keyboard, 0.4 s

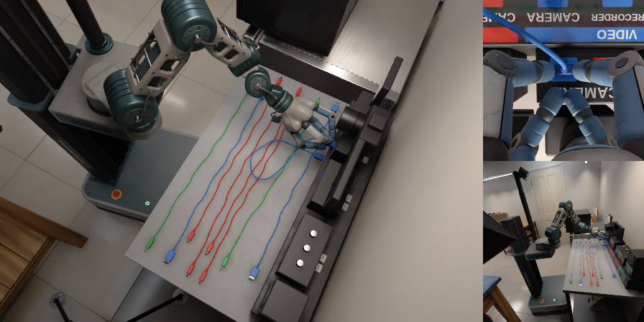R 264 901 439, 80 44 -42, 60 -64 48, 21, tips 0 -26 156, 27 0 157, 0 14 151, -11 0 150. Base. Camera 1035, 2 93 38, 100 -2 0

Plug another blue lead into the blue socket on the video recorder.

> a60 r17 w5 j1 z12 thumb 0 -2 1 index 2 0 1 middle 0 12 4 ring -14 0 6
